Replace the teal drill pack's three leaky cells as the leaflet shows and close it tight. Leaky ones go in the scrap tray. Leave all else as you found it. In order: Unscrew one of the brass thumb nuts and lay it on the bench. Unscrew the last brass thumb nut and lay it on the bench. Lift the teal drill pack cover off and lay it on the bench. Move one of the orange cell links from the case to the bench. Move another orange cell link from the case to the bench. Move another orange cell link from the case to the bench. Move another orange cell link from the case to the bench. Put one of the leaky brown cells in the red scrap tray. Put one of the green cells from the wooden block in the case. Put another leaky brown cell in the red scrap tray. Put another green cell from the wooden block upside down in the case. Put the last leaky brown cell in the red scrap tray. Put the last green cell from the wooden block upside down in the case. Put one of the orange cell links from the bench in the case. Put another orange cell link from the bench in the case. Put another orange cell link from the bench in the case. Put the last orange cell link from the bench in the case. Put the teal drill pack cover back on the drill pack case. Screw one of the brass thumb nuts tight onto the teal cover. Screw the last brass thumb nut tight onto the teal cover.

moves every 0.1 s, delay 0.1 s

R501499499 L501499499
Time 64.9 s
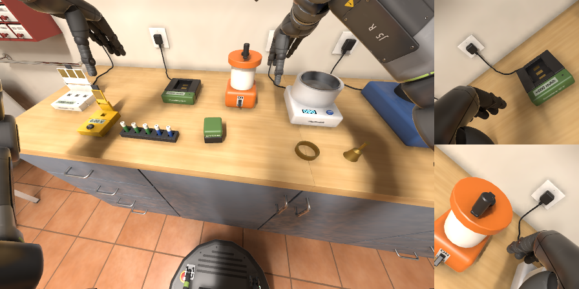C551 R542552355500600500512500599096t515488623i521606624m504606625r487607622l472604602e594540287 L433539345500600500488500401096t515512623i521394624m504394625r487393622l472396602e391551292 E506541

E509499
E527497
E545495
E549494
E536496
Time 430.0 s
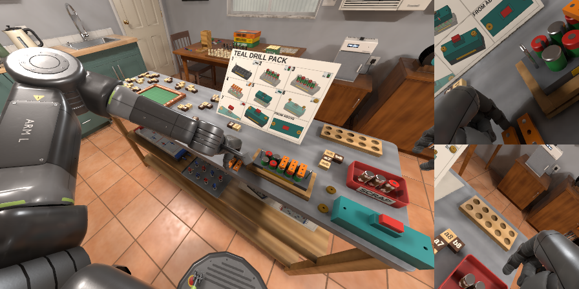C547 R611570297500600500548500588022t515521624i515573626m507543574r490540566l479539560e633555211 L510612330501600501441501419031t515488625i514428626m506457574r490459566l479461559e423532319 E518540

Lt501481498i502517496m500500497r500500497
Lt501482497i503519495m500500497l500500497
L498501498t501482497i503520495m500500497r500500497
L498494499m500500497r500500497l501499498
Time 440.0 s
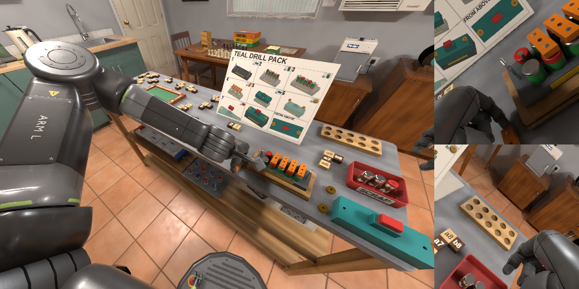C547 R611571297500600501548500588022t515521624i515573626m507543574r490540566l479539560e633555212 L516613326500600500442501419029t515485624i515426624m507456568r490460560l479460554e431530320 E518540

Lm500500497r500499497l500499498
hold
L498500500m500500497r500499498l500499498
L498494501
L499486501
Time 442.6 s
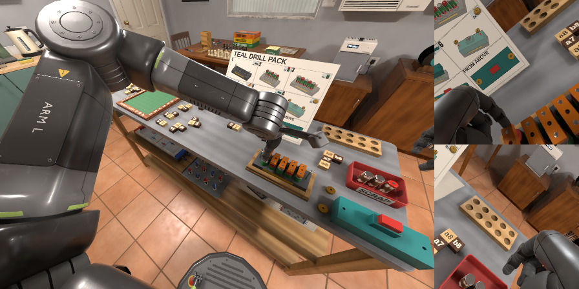C547 R611571297500600501548500588022t515521624i515573626m507543574r490540566l479539560e633555212 L540594325500600500441500419028t515483624i516425625m507455563r490457556l478459551e451519316 E518540

L499502500502499500500
L498503500503499499500
L498503499
L498503500
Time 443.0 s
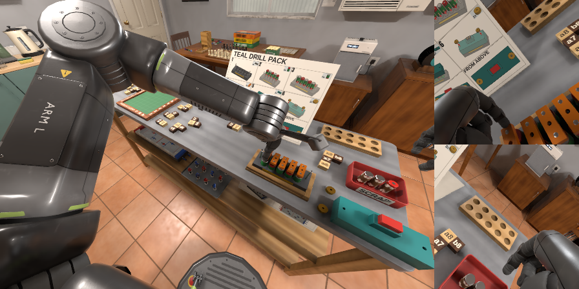C547 R611571297500600500548500588022t515521624i515573626m507543574r490540566l479539560e633555212 L540595325500600502442502419028t515483624i515425625m507455563r490457556l478459551e451519316 E518540

L499502500
L499502500
L499502499
L499503499
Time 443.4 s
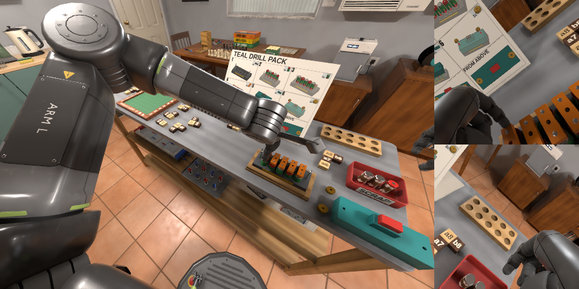C547 R611571297500600500548500588022t515521624i515573626m507543574r490540566l479539560e633555212 L540597325501600503442503419028t515483624i515425625m507455563r490457556l478459551e452520317 E518540

L499502499
L499502499
L499502500
L498503499
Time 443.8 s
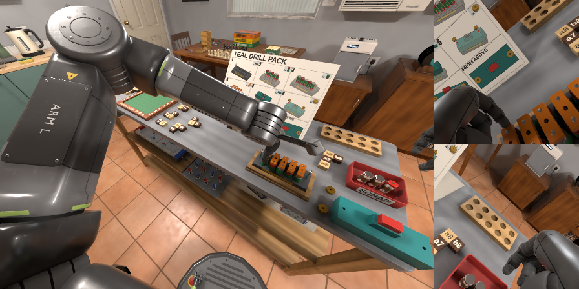C547 R611571297500600500548500588022t515521624i515573626m507543574r490540566l479539560e633555212 L540598325501600503442503419028t515483624i515425625m507455563r490457556l478459551e452520317 E518540

hold
hold
L499501499
hold
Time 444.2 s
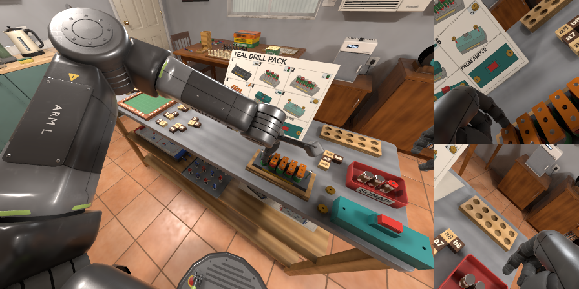C547 R611571297500600501548500588022t515521624i515573626m507543574r490540566l479539560e633555212 L540599325501600503442503419028t515483624i515425625m507455563r490457556l478459551e452521317 E518540

hold
Rt500499500i500502500
Rt500492501i501510501m499501509r500499505l500500501
Rt500480502i502521501m498513534r499501525l501498514
Rt500472500i502527499m497544548r497526550l499510538
Rt500475497i504521497m498558538r496559549l493542546
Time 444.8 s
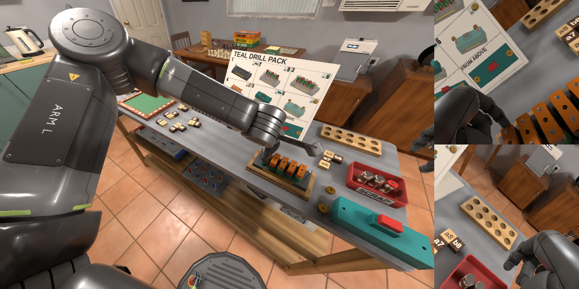C547 R611571297500600500548500588036t515513626i516584627m506544588r490538574l479537564e633555212 L540599325501600503442503419028t515483624i515425625m507455563r490457556l478459551e452521317 E518540

Ri504512497m500542516r498559528l491562528
Rm501522501r500535506l495550505
Rm500510499r501516498l499525494
Rr500509498l501510495
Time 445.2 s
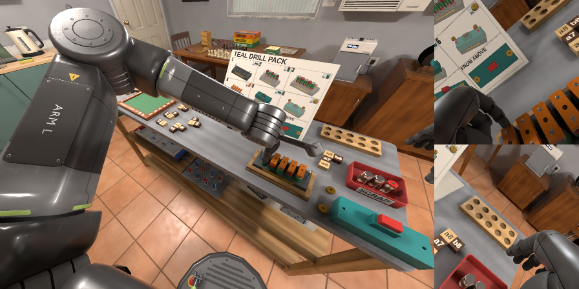C547 R611571297500600500548500588096t515488623i520601626m504601625r487599623l472597606e633555212 L540599325501600503442503419028t515483624i515425625m507455563r490457556l478459551e452521317 E518540

hold
hold
hold
hold
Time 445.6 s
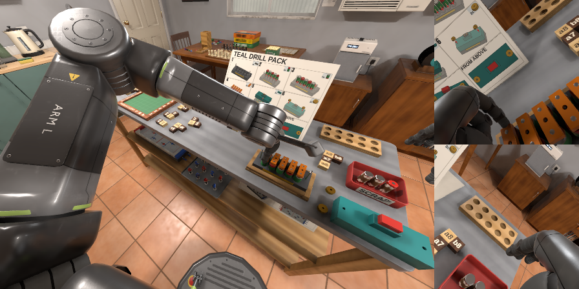C547 R611571297500600501548500588096t515488623i520601626m504606625r487607621l472604602e633555212 L540599325501600503442503419028t515483624i515425625m507455563r490457556l478459551e452521317 E518540

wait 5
R499502502500498500500t500506502i501501500m500497501r500497500l500499501 Lt501488499i501512498
R500505504500495500500i501498500m500494501r500494500l500497502 Lt500496500i500505500
R500509505500491500500m500495500r500494500 L498500500t500501500i500499500
R500511505500488500500m500496499l500497501 Lt500501500i500499500
R500513505500486500500t500504501m500501500l500498501 Lt500502500i500498500
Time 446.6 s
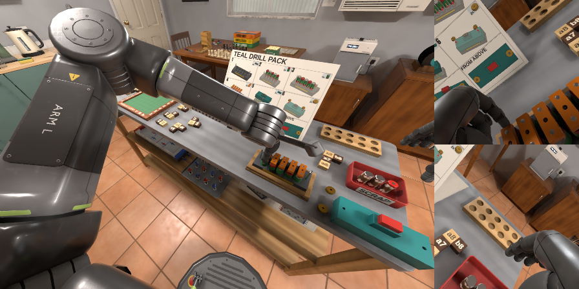C547 R611573299500600500543500590092t515493625i521599626m504601626r487601621l472602604e633555211 L540599325501600503442503419029t515484624i515424625m507455563r490457556l478459551e452521317 E518540

R501515506500485500500t500500499m500499500 L499499499t500502500i500498500
R501514506501485500500t500503500i500498500m500498500 L499497499t500505500i500495500m500500501r500501501l500500501
R500513505501487500500t500508502i499494501m500495500 L499495499t500505500i500494500m500501505r500502504l500500503
R500510505501490500500t500499500i500501500m501500500 L499488499m500501506r500501503l500501503e500491495
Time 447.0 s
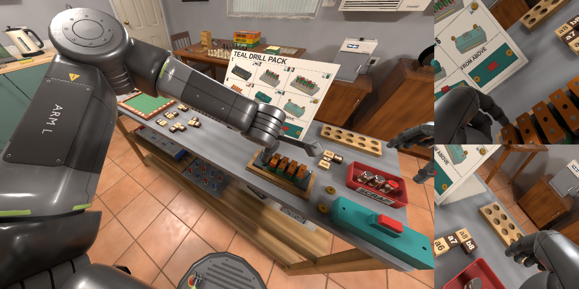C547 R612579301499600500525500597088t515496625i521599626m504599625r487600621l473598606e633557208 L540599325501600503442503419034t515487624i515421625m507455563r490457556l478459551e452521317 E518540

R500507504500493500500t500497499m500501500 L498481499m500500506r500502506l501502505
R499503503i500503499m500502500 L498472499m500500506r500500504l501501503
L496465499500499500500m500501505r500500504l500500503
L489459500500497500500r500500502l500500502
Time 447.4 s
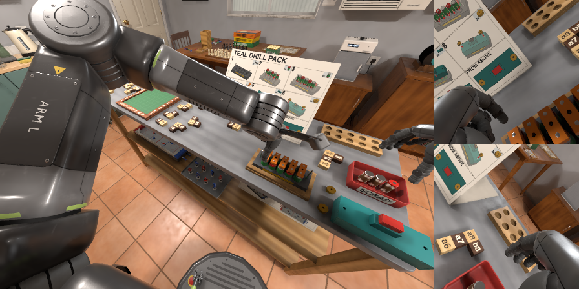C547 R612581302499600500515500599089t515495625i521599626m504599625r487600621l473598606e633558208 L539592325501600503442503419039t515490624i515417625m507456571r490459562l478460556e450517315 E518540

L479455501500496500500r500500502e476479487
L464458504499495500500r500500502l501500501e463482486
L453463505499495500500l501500501e454487486
L444473507499494501500r500501501e447495487
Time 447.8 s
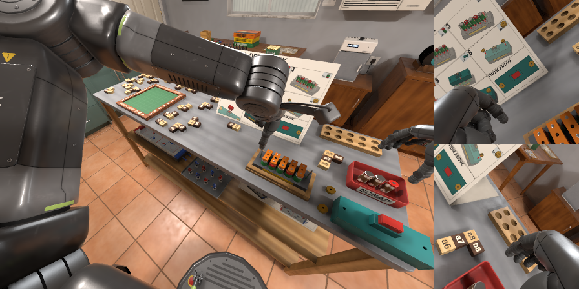C547 R612582303499600500515500599089t515495624i521599625m504599625r487600621l473598606e633558208 L533577326501600503446503416039t515491624i515417625m507457574r490459565l478460558e441510311 E518540

L440479508499493501500e445500486
L438486508499492501500l500501501e444506485
L438490508499492500500e444511483
L438493508499493500500e445515481
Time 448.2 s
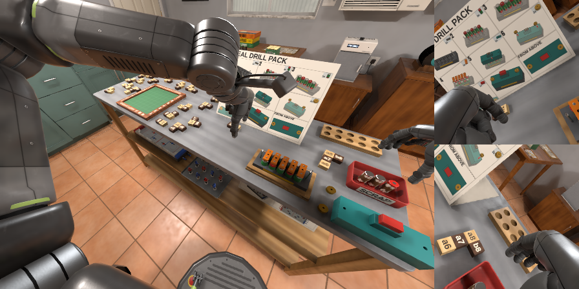C547 R612582303499600500515500599090t515495624i521599625m504599625r487600621l473598606e633558208 L509568329500600502454502411039t515491624i515416625m507457574r490460566l479461559e415511304 E518540

L436495508499493500500
L437495508499493501500
L438497508499493501500
L445497507500495501500
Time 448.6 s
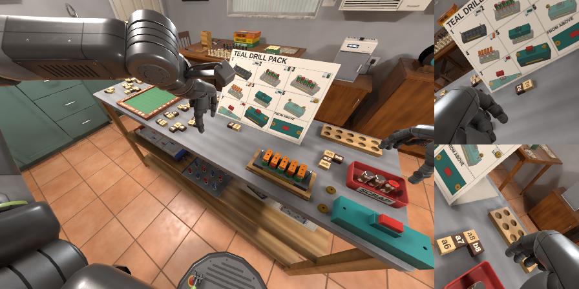C547 R612582303499600500515500599090t515495624i521599625m504599625r487600621l473598606e633558208 L488567332501600501462501408039t515491624i515417625m507457574r490460566l478461560e399517299 E518540

L452498506500496500500e465526478
L464497504
L475497503499498501500
L487498501
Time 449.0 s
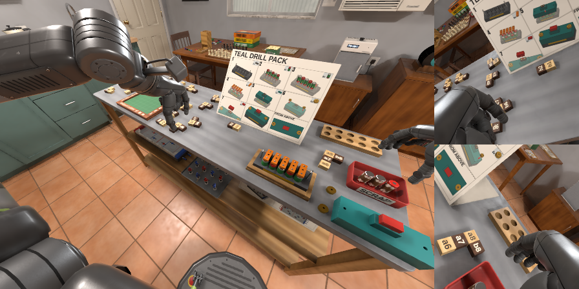C547 R612582303499600500515500599090t515495624i521599625m504599625r487600621l473598606e634558208 L470566335501600500467501406039t515491624i515417625m507457574r490460566l478461560e386527291 E518540

L495499501
hold
hold
hold
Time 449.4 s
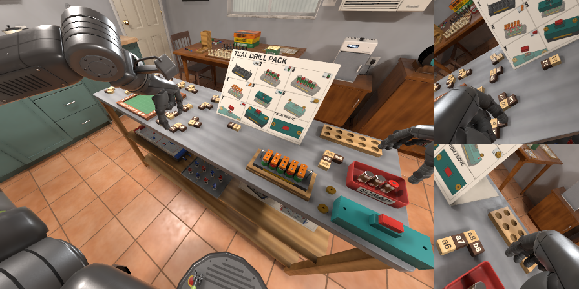C547 R612582303499600500515500599090t515495624i521599625m504599625r487600621l473598606e634558208 L467566336500600500468499405039t515491624i515417625m507457574r490460566l478461560e384529290 E518540

B500501499
B501507492
B502518478
R498498500500500499500 B504531462
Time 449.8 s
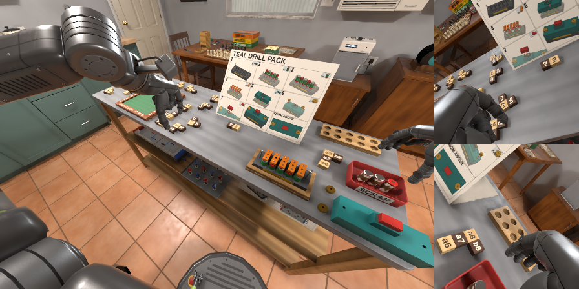C547 R612582303499600501515500599090t515495624i521599625m504599625r487600621l473598606e633558209 L467565336499600500468500405039t515491624i515417625m507457574r490460566l478461560e383529289 E518540

L495501501500500499500 B506543448
B507552437
B509558429
B510562425
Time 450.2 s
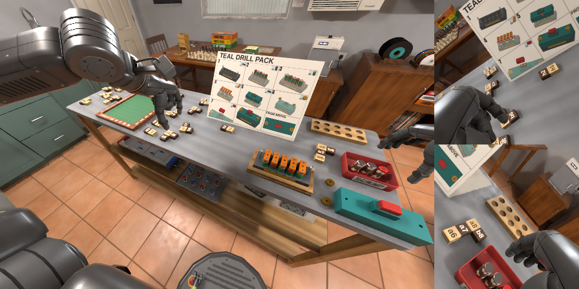C547 R612581303500600501515499599090t515495624i521599625m504599625r487600621l473598606e636558211 L466566336500600500468500405039t515491624i515417625m507457574r490460566l478461560e384530286 E518540

R503501500 B510563423
B509559427
B508552436
B507543448
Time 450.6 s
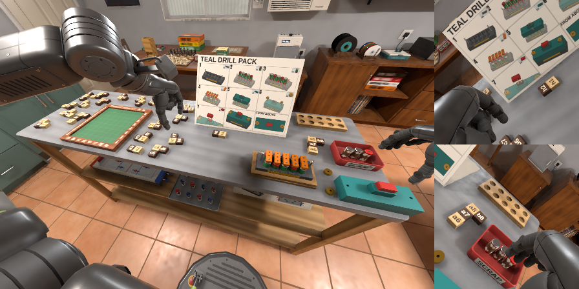C547 R613581303500600501515499599090t515495624i521599625m504599625r487600621l473598606e637558210 L467566336500600500468500405039t515491624i515416625m507457574r490460566l478461560e386529286 E518540

B504532460
B502519476
hold
hold
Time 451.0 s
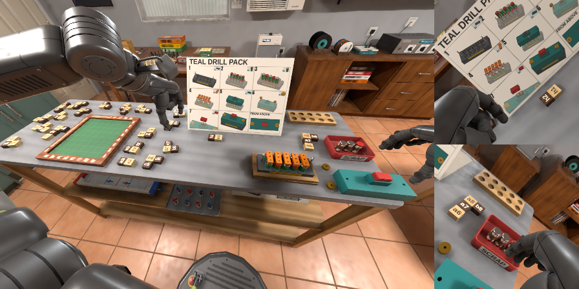C547 R613581302500600500515500599090t515495624i521599625m504599625r487600621l473598606e635558207 L468566335500600500468500405039t515491624i515416625m507457574r490460566l478461560e385529289 E518540

hold
L499499500
hold
hold
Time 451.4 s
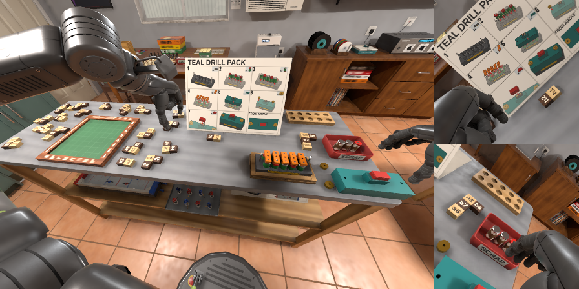C547 R612582303500600501515499599090t515495624i521599625m504599625r487600621l473598606e633558208 L467566336500600500468500405039t515491624i515417625m507457574r490460566l478461560e383529290 E518540

hold
hold
R501507499
R501515499
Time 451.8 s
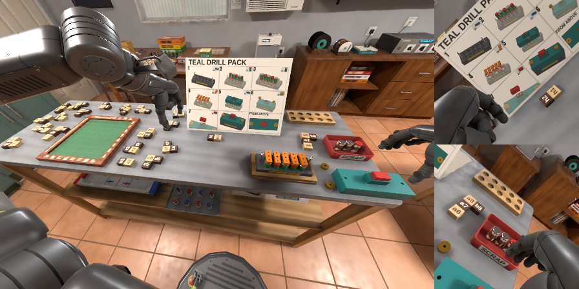C547 R613582303500600501515499599090t515495624i521599625m504599625r487600621l473598606e634558208 L467566336500600500468500405039t515491624i515417625m507457574r490460566l478461560e384529290 E518540

R502526499
R502531500500501500500
R502535500
R502535499
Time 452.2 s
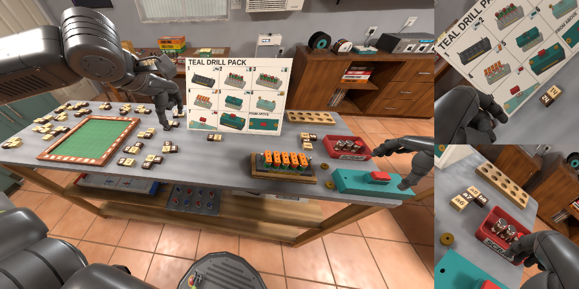C547 R613592303500600500515500599090t515495624i521599625m504599625r487600621l473598606e634560206 L467566336500600500468500405039t515491624i515417625m507457574r490460566l478461560e384529290 E518540

R501535499
R500533499
R499528500
R500520500500500500500
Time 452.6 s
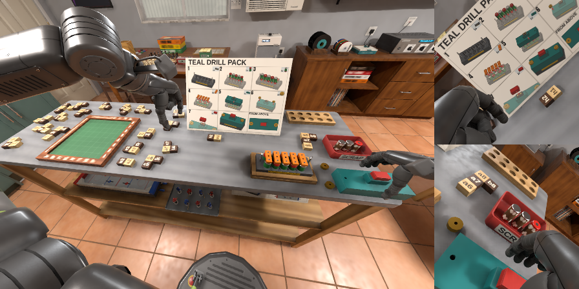C547 R614605303500600500516500599090t515495624i521599625m504599625r487600621l473598606e633562203 L467566336500600500468500405039t515491624i515417625m507457574r490460566l478461560e384529290 E518540

R500511500
hold
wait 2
Rt500505500i500494500m500495500r500494500l500495502
hold
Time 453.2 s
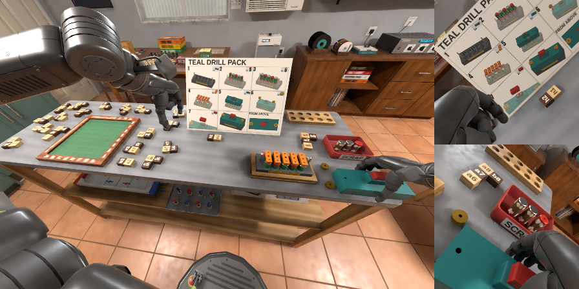C547 R614609303500600500516500599090t515495624i521599625m504599625r487600621l473598606e633563203 L467566336500600500468500405039t515491624i515417625m507457574r490460566l478461560e384529290 E518540

Rt500505500i500495500m500495500r500494500l500495502
Rt500504500i500495500m500495500r500494500l499494501
Rt500505500i500494500m500495500r500494500l499495501
Rt500505500i500494500m500495500r500494500l499497500
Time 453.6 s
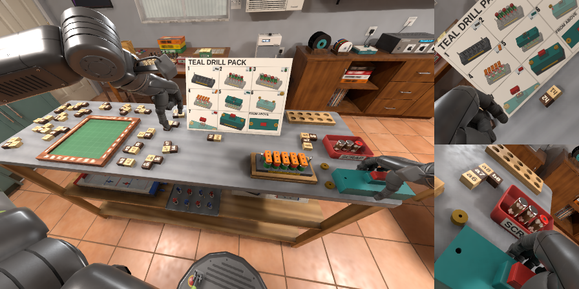C547 R614609303500600500516500599077t515501624i521592625m504593625r487593621l473588609e633563203 L467566336500600500468500405039t515491624i515417625m507457574r490460566l478461560e384529290 E518540

Rt500504500i500494500m500495500r500494500l500506498
Rt500499500i500494500m500495500r500494500
Ri500499500m500495500r500495500
Rm500495500r500495500l499504499
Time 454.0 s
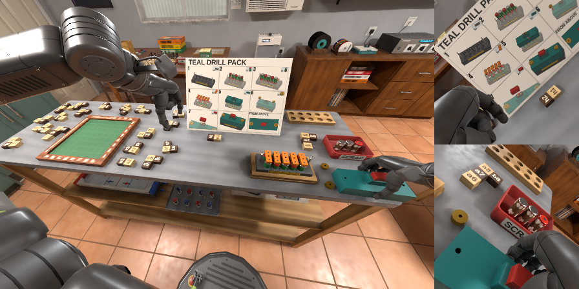C547 R614609303500600500516500599068t516503624i521586625m504586625r487585621l473586610e633563203 L467566336500600500468500405039t515491624i515417625m507457574r490460566l478461560e384529290 E518540

Ri500501500m500495500r500500501
Rt500502500i500499500m500500499
Rt500514500i500493500m500498499r500499500
Rt501526499i500487499m500495499r500497499
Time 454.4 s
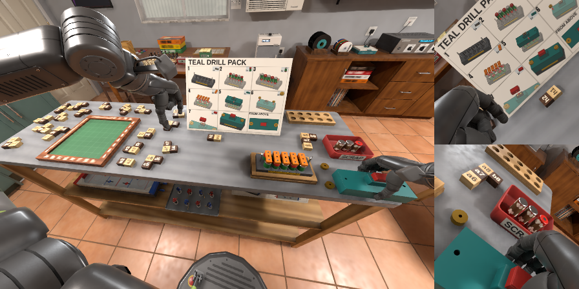C547 R614609303500600500516500599067t516502624i521584625m504584625r487583622l473590609e633563203 L467566336500600500468500405039t515491624i515417625m507457574r490460566l478461560e384529290 E518540

Rt501532498i500484499m500492499r500496499l500499500
Rt501530498m500491499
Rt501531497i500483498m500489499r501495500l500499500
Rl500498501
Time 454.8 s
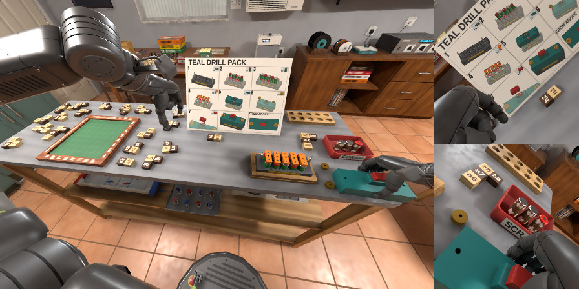C547 R614609303500600500516500599064t516504625i521584625m504584625r487583621l473589609e633563203 L467566336500600500468500405039t515491624i515417625m507457574r490460566l478461560e384529290 E518540

Rt500530497
hold
Rl500501500
R499495499
R499488499
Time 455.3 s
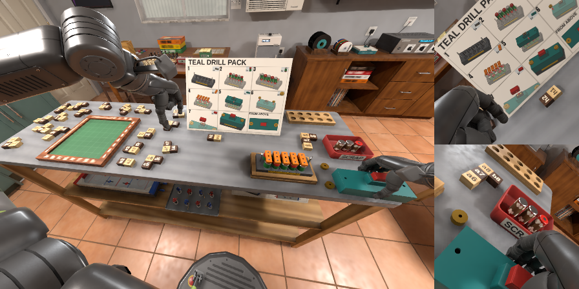C547 R614609303500600500516500599064t516504625i521583625m504583625r488583622l473587610e633563203 L467566336500600500468500405039t515491624i515417625m507457574r490460566l478461560e384529290 E518540

R499478500
R499471500
R496464501
R490458504
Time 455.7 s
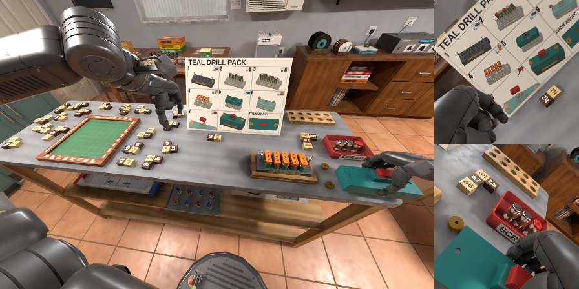C547 R614603303500600500516500599064t516504625i521583625m504583626r488583622l473588610e633562204 L467566336500600500468500405039t515491624i515417625m507457574r490460566l478461560e384529290 E518540

R480458508e500493524
R469461512e499494534
R459468517e497495543
R451478520e494496549
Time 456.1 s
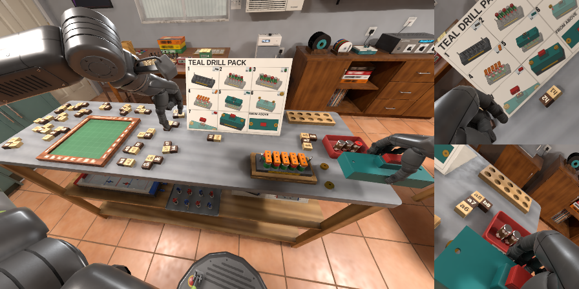C547 R607588305500600500516500599064t516504625i521583625m504583626r488583622l473588610e633560211 L467566336500600500468500405039t515491624i515416625m507457574r490460566l478461560e384529290 E518540

R447487522
R446495521
R449500520
R456504517
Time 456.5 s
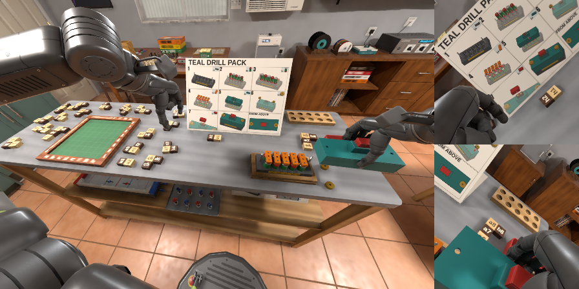C547 R589582313500600500516500599064t516504625i521583625m504583626r488583622l473588610e631559230 L467566336500600500468500405039t515491624i515416625m507457574r490460566l478461560e384529290 E518540

R465506513
R476506509
R486504505
R494501501
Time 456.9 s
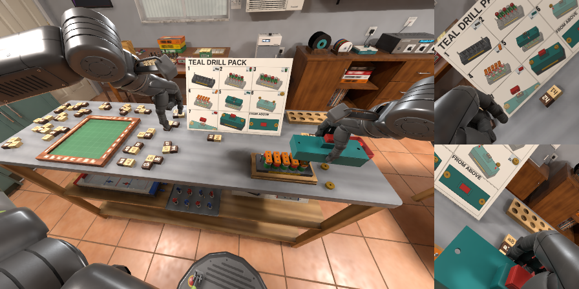C547 R574585320500600500516500599064t516504625i521583625m504583626r488583622l473588610e625561244 L467566336500600500468500405039t515491624i515417625m507457574r490460566l478461560e384529289 E518540

hold
Rt499531496m501490498r500496500
R500499499
R499499499
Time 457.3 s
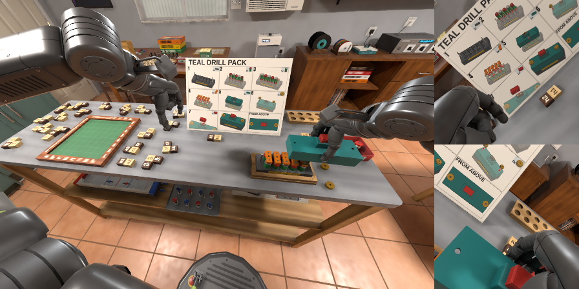C547 R573585320500600500516500599064t516504625i521583625m504583625r488583622l473588610e625561244 L467566336500600500468500405039t515491624i515417625m507457574r490460566l478461560e384529289 E518540

R493498500500499500500
R486498500
R475497502500498500500e491495517
R468496502500498500500
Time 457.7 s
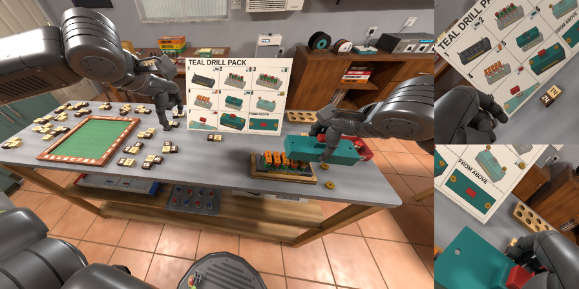C547 R571585320500600500515500599064t515504624i521583625m505583625r488583622l473588610e624561246 L467566336500600500468500405039t515491624i515417625m507457574r490460566l478461560e384529290 E518540

R463496503500497501500
R463499503500497501500
R470505502
R478509501500498500500
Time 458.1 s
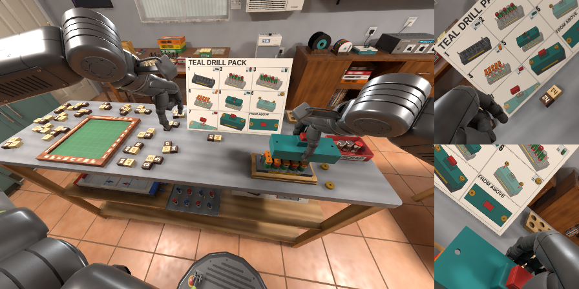C547 R558585322499600500512500599064t515504624i521583625m505583625r488583622l473588610e619560255 L467566336500600500468500405039t515491624i515417625m507457574r490460566l478461560e384529289 E518540

R489514499
R496515499
R500517499
R501516499
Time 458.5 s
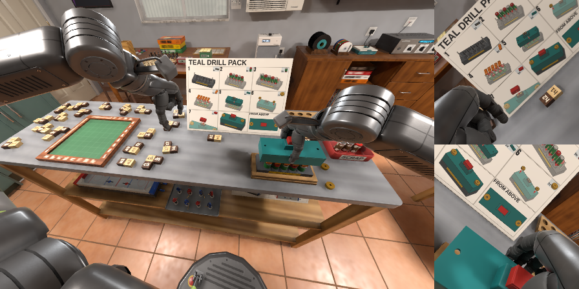C547 R552590322499600500510500600064t515504624i521583625m505583625r488583622l473588610e616562258 L467566336500600500468500405039t515491624i515417625m507457574r490460566l478461560e384529289 E518540

R500515499
R500512498
R500507498
Rt501531497i499483498
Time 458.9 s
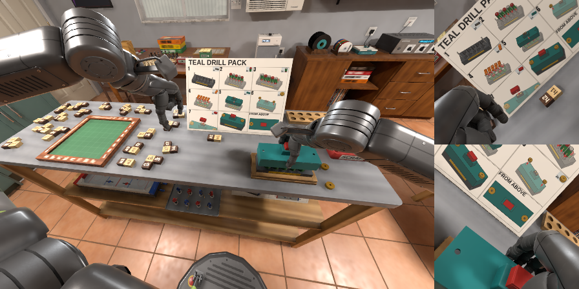C547 R552596323499600500510500600064t515504624i521583625m505583625r488583622l473588610e616566258 L467566336500600500468500405039t515491624i515417625m507457574r490460566l478461560e384529289 E518540

R501499499
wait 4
R501499499
hold
hold
hold
R501501499
R501502499
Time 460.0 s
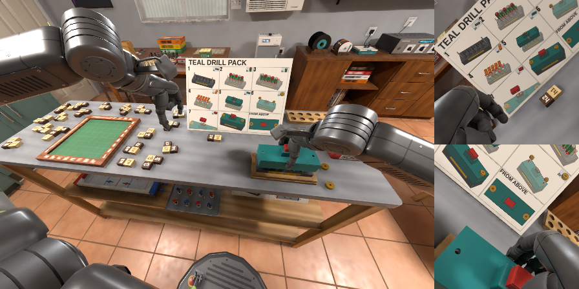C547 R553597322499600500510500600064t515504624i521583625m505583625r487583622l473588610e617566257 L467566336500600500468500405039t515491624i515417625m507457574r490460566l478461560e384529289 E518540

R500504498
R500503498
R500503499
R501503499
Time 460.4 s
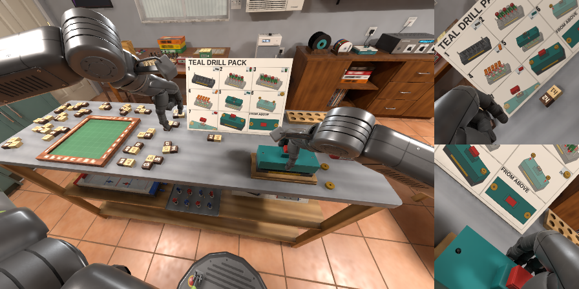C547 R553598322499600500510500600064t516504624i521583625m505583625r487583622l473588610e617567257 L467566336500600500468500405039t515491624i515417625m507457574r490460566l478461560e384529289 E518540

R501504499
R501504499
R500503499
R500502499
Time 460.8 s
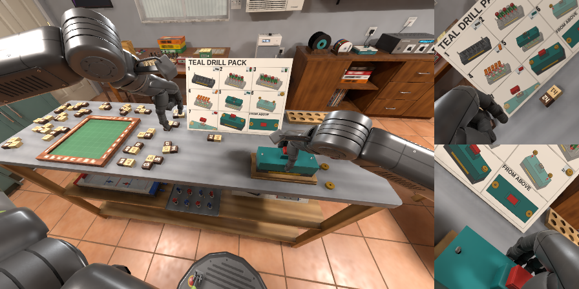C547 R553600322499600500510500600064t516504624i521583625m505583625r487583622l473588610e617568257 L467566336500600500468500405039t515491624i515417625m507457574r490460566l478461560e384529289 E518540

hold
hold
R500499499
hold
hold
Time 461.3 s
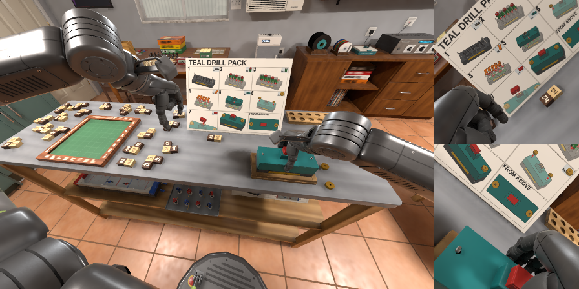C547 R553600323499600500510500600064t516504624i521583625m505583625r487583622l473588610e617568257 L467566336500600500468500405039t515491624i515417625m507457574r490460566l478461560e384529290 E518540

hold
R501499499t500519499i500490499m500494499r500497500
R501500498t500503500i500498500m500499500r500499500l500501500
Rt500499500i500501500m500501500r500501500
R500500498t500499500i500502500m500502500r500502500l500502500
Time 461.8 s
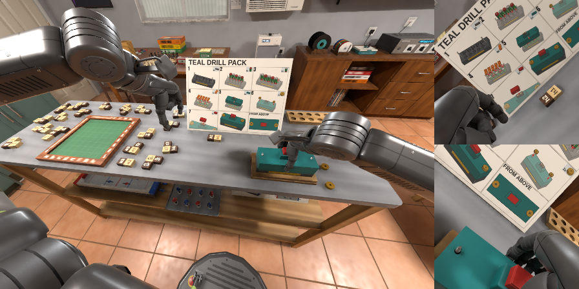C547 R553600323499600500510500600066t516503624i521584625m504583625r487583622l473588610e617568257 L467566336500600500468500405039t515491624i515417625m507457574r490460566l478461560e384529289 E518540

R500500499t500499500i500502500m500502500r500503500l500502499
Rt500498500i500502500m500503500r500503500l500502499
Rt499494500i500509500m500510500r500510500l499508497
Rt499489499i500513500m500515500r500515500l500511496
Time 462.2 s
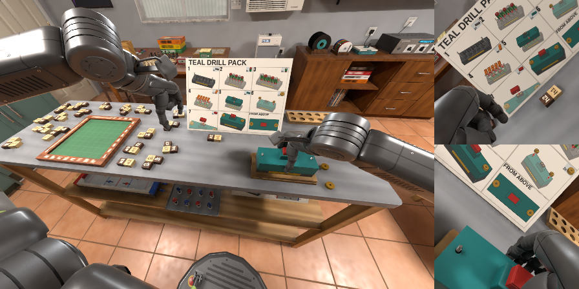C547 R553601322499600500510500600071t516501624i521586625m504586625r487586622l473588610e617569257 L467566336500600500468500405039t515491624i515417625m507457574r490460566l478461560e384529289 E518540

Ri500511501m500513500r500513499
Rt500497500i500507500r500508499l499507497
Ri500503500l499504498
hold
